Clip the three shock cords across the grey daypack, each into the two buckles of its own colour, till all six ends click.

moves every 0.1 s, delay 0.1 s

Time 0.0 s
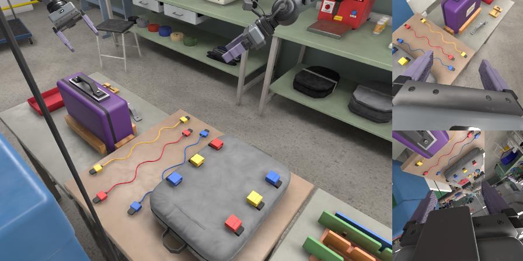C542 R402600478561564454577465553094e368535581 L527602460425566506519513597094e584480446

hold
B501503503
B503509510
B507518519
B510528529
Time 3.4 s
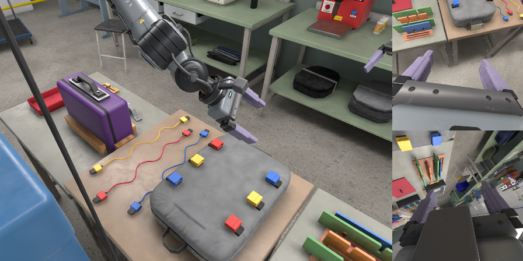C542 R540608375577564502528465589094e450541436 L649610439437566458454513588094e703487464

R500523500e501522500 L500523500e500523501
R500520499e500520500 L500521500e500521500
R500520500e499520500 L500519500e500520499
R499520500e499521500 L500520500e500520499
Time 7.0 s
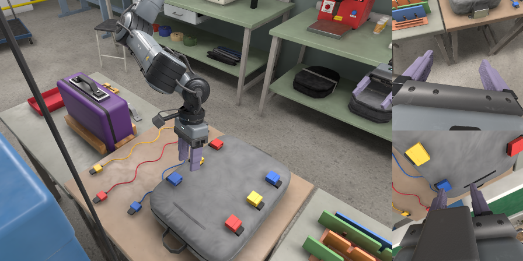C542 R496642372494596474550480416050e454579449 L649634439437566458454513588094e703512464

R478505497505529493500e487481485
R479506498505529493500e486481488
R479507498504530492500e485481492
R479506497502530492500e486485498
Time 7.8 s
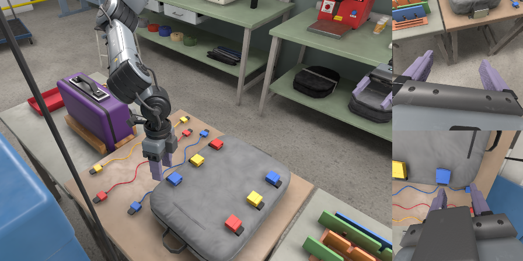C542 R477648369502599486460488409050e445568444 L649634439437566458454513588094e703512464

R479510498497529492500
R479510497496529492500
R480511498495528493500e497510522
R481512498494528494500
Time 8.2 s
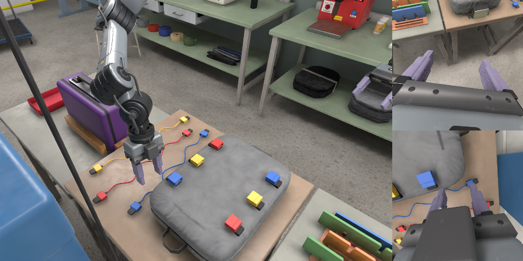C542 R468652368507598479424492436050e442570451 L649634439437566458454513588094e703512464

R482514498493529494500
R483514498493529495500
R484516498492529496500
R486517498492529497500
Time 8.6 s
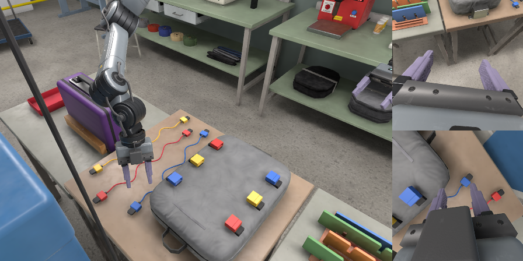C542 R460658367503594467403495476050e441575461 L649634439437566458454513588094e703512464

R487518500492529498500
R489519499491528498500
R492520500491527500500
R495519500492525501500
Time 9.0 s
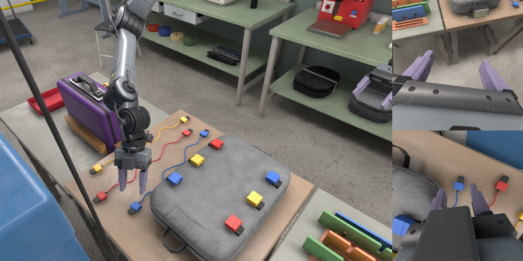C542 R455666366492590458401498515050e445581469 L649634439437566458454513588094e703512464

R498513501494519501500
R499508500496512501500
R500504500498505501500
hold
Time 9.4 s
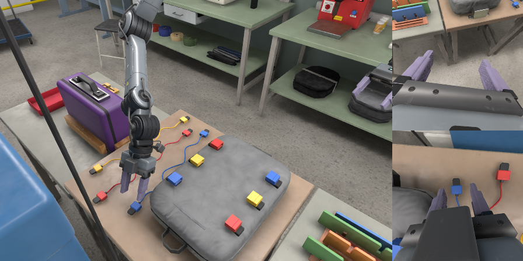C542 R453672366478586454410500543050e450585471 L649634439437566458454513588094e703512464

hold
R500500500500500500500
R500502500
R500509500
R501517500
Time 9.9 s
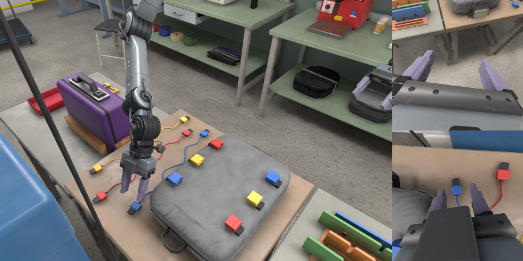C542 R453672367477586454410500545050e450585471 L649634439437566458454513588094e703512464

R501523500
R500524499
R500518500
R500511500
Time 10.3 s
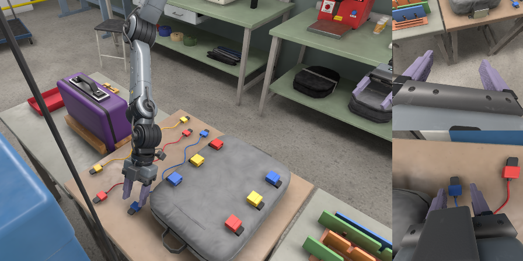C542 R453681366477586454410500544050e454587468 L649634439437566458454513588094e703512464

R499505500
hold
hold
R501500500500500500460
R500500500500500500460
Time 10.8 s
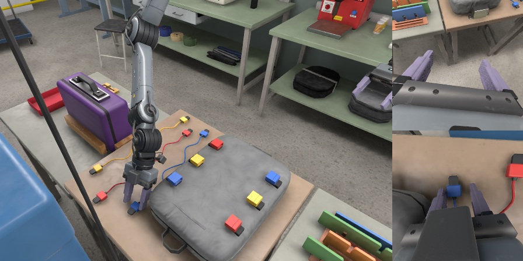C542 R453684366477586454410500544050e456588467 L649634439437566458454513588094e703512464

R500500500500500500460
R500500500500500500460
R500500501500500500467
hold
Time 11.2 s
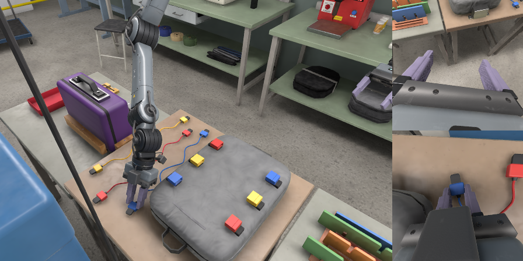C542 R453684366477586454410500544029e456588467 L649634439437566458454513588094e703512464

R500500500
hold
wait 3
R499491501500499500500
R499480502500497500500e484493510
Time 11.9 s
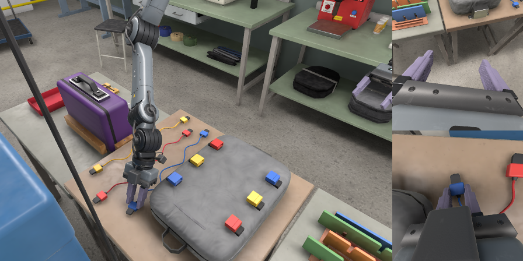C542 R453684366478586454410500544029e456588467 L649634439437566458454513588094e703512464

R501466505500492500500e475487516
R505455507500486500500
R514452509500483500500
R524455510500483500500
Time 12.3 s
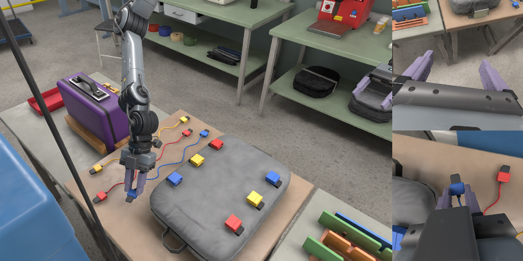C542 R455668369484586451405500530029e446583474 L649634439437566458454513588094e703512464

R534462510500483500500
R541469511501482500500
R547477512501482499500
R550484512500482499500
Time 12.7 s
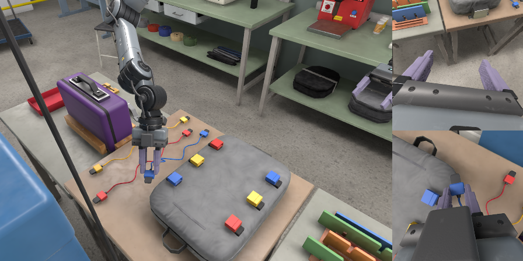C542 R470652374497586449400499504029e439578480 L649634439437566458454513588094e703512464

R553490511500482500500e502502496
R554494511500483500500e505504493
R554497510500483499500
R554500510500482499500
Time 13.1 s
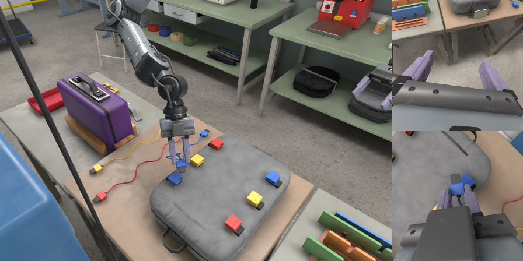C542 R494648380511586450403500478029e440578479 L649634439437566458454513588094e703512464

R554501510500482500500
R554502509500483500500
R554504508500483500500
R553507507500483500500
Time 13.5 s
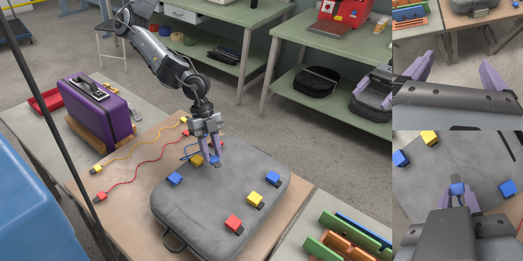C542 R518649384524586455412500452029e446583474 L649634439437566458454513588094e703512464

R553509506500483500500
R551512504500483500500
R542515501500485500500
R532517498500488499500
